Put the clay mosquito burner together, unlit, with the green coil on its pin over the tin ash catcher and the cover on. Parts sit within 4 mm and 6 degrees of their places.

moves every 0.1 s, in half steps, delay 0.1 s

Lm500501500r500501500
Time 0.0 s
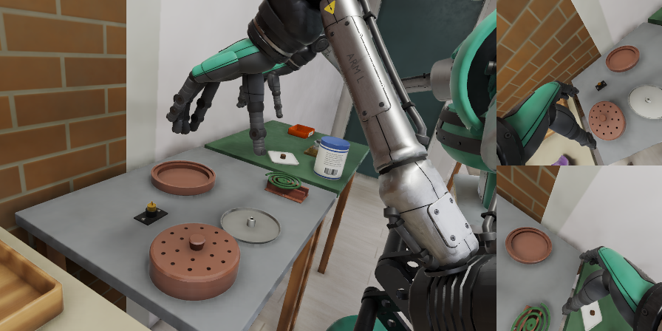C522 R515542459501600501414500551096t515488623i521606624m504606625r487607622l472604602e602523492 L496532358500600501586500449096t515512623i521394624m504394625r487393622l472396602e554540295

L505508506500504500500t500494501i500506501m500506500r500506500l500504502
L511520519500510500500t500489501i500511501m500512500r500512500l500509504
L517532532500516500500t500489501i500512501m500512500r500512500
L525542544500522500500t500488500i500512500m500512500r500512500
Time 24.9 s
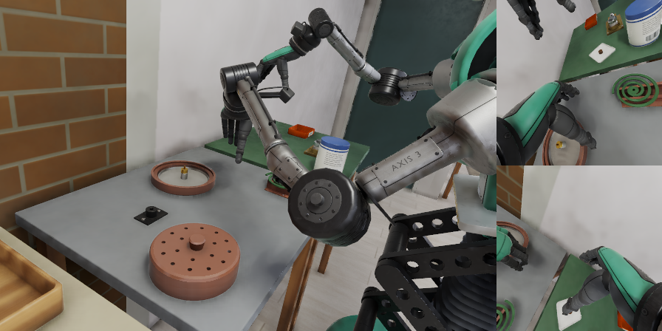C522 R522534482500600500414500551096t515488623i521606624m504606625r487607622l472604602e615519501 L510566442502600503491503400096t515512623i521395625m504394625r487394621l472398604e539551346

L598514507496530502500
L593520505496528502500
L578526506498522501500
L560528505498516501500
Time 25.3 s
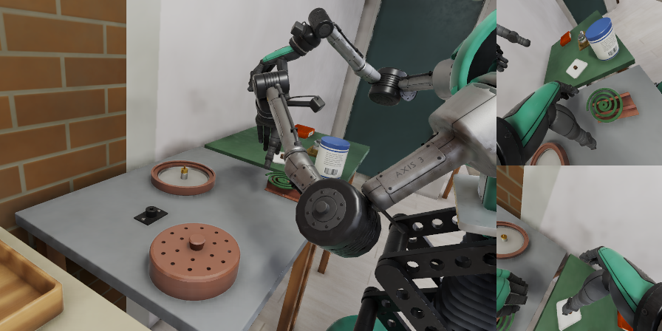C522 R522534482500600500414500551096t515488623i521606624m504606625r487607622l472604602e615519501 L531570443500600500470500405096t515512623i521394624m504394625r487393622l472396602e542554346

L537526503500510500500
L520524500
L508516498
L504508500
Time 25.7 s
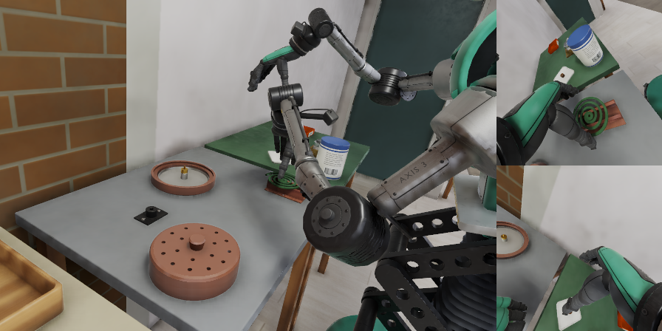C522 R522534482500600500414500551096t515488623i521606624m504606625r487607622l472604602e615519501 L538575444500600500464500407096t515512623i521394624m504394625r487393622l472396602e545556346

hold
L500502500
hold
hold
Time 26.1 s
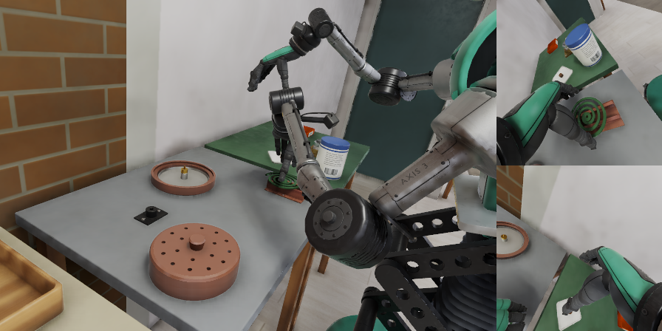C522 R522534482500600500414500551096t515488623i521606624m504606625r487607622l472604602e615519501 L538576444500600500464500407096t515512623i521394624m504394625r487393622l472396602e545556346

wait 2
L501508502
L503520501501498502500
L503526501
L500524500
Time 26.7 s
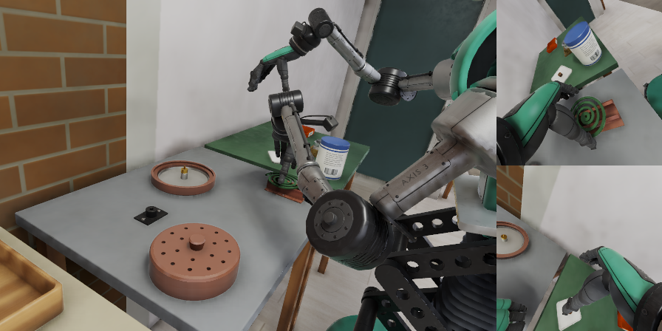C522 R522534482500600500414500551096t515488623i521606624m504606625r487607622l472604602e615519501 L538579444499600500465500406096t515512623i521394624m504394625r487393622l472396602e546557345

L500520500
L500514500
L500508500
hold
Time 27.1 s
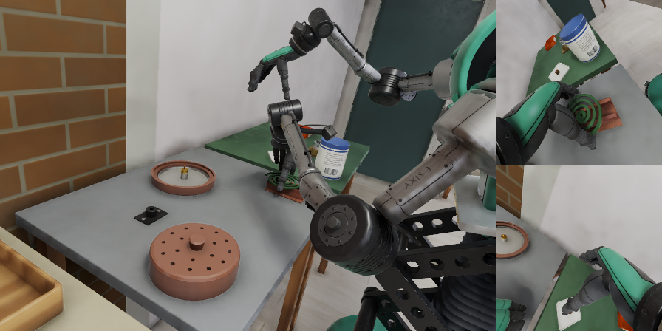C522 R522534482500600500414500551096t515488623i521606624m504606625r487607622l472604602e615519501 L538583445499600500465500406096t515512623i521394624m504394625r487393622l472396602e547557344

hold
hold
Lt500496501i500505501m500505500r500505500l500503502
hold
Lt500496501i500505501m500505500r500505500l500503502
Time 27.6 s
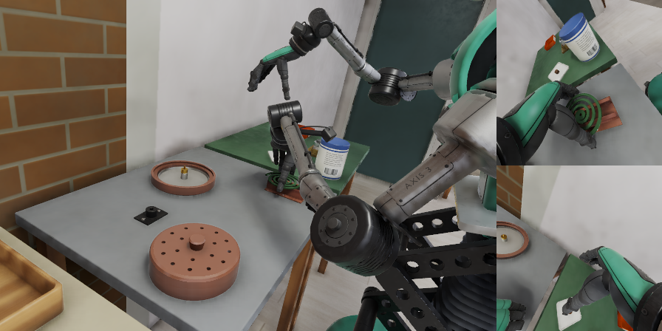C522 R522534482500600500414500551096t515488623i521606624m504606625r487607622l472604602e615519501 L538583444499600500465500406096t515509624i521399625m504397625r487397622l472398603e547557344

Lt500497501i500501500m501500500r500504500l500503502
Lt500493502i500503501m500501500r500506500l501505502
Lt500489502i500505501
Lm500502500
Lt500492501
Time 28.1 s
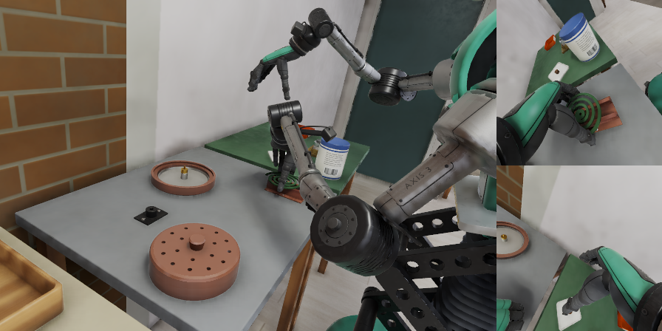C522 R522534482500600500414500551096t515488623i521606624m504606625r487607622l472604602e615519501 L538583444499600500465500406092t515506625i521400625m504398625r487403622l473403606e547557344

Li499505501m500503500
hold
hold
L500494500
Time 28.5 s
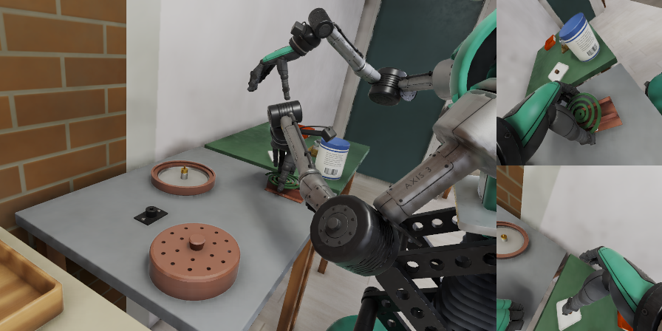C522 R522534482500600500414500551096t515488623i521606624m504606625r487607622l472604602e615519501 L538583445499600500465500406092t516506624i521400625m504399625r487403621l473403606e547557344

L500488500
L500480500
L500472500
L488462499
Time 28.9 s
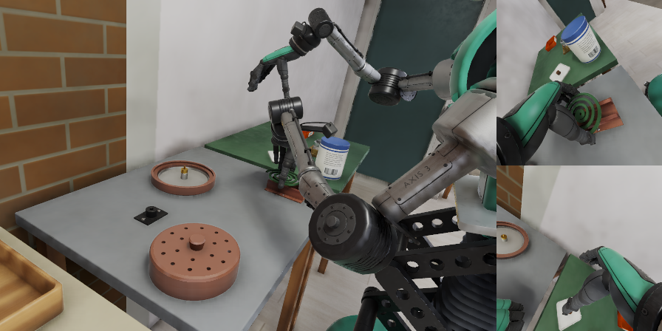C522 R522534482500600500414500551096t515488623i521606624m504606625r487607622l472604602e615519501 L538579445499600500465500406092t516506624i521400625m504399625r487403621l473403606e546557345

L471456498t498493501i500505501
L443458496
L422466494
L409474494
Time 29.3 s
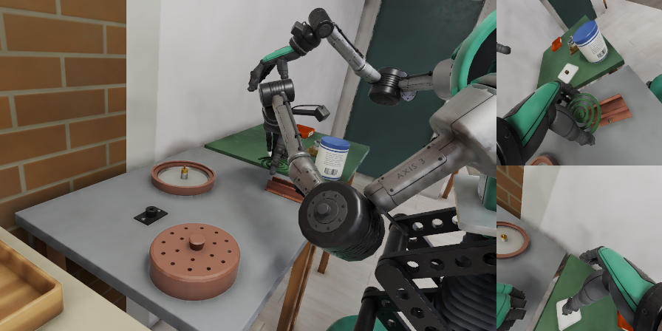C522 R522534482500600500414500551096t515488623i521606624m504606625r487607622l472604602e615519501 L527571443499600501465500406092t514506624i521400625m504399625r487403621l473403606e540552347

L404482492
L404488492498500501500t501492502m500502501
L404492492
L402498493
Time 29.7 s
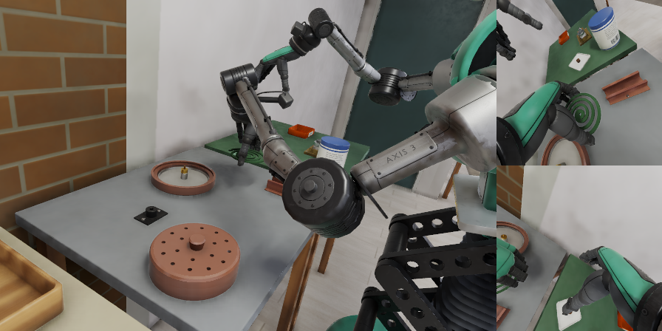C522 R522534482500600500414500551096t515488623i521606624m504606625r487607622l472604602e615519501 L506568441500600500465500406092t515506624i521400625m504399626r487403621l473403606e533545350

L402502493500500500500
L402506493
L404512492
L413518492
